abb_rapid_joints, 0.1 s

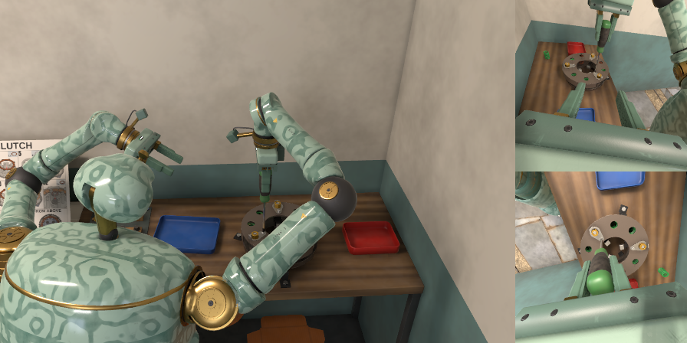R joints 153 43 -109 94 -101 127 -105, 503 -238 267, 0 0 -100, 94 33 0, 29. L joints 100 38 -52 110 -84 71 142, 488 11 286, 1 -91 -42, -100 0 -1, 52. Torso joints 171. Base. Camera -514 -491 991, 81 22 -55, 27 -96 2
T_ROB_R: MoveAbsJ [153.5,42.7,-109.0,94.0,-101.0,127.1,-105.3], vmax, fine, tool0;
T_ROB_R: g_MoveTo 28.9;
T_ROB_L: MoveAbsJ [100.0,38.5,-52.3,109.9,-84.1,71.2,142.5], vmax, fine, tool0;
T_ROB_L: g_MoveTo 52.3;
Set_torso [171.0];
Set_base [0.0,0.0,0.0];

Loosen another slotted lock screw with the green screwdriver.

T_ROB_R: MoveAbsJ [154.1,42.4,-110.0,93.8,-100.1,126.4,-125.5], vmax, fine, tool0;
T_ROB_R: g_MoveTo 18.9;
T_ROB_L: MoveAbsJ [100.0,38.5,-52.3,109.8,-84.1,71.2,142.5], vmax, fine, tool0;
Set_base [-0.1,-0.1,0.0];
